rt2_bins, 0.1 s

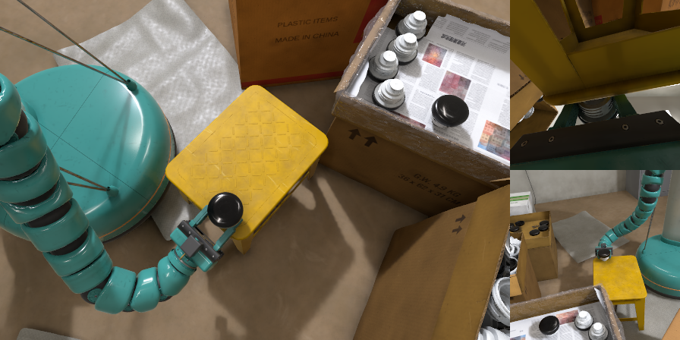R 383 -347 296, 84 49 24, -51 86 0, 55. Camera 400 -499 967, 10 32 -94, 96 -29 0

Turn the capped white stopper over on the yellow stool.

0 128 128 134 127 131 129 150
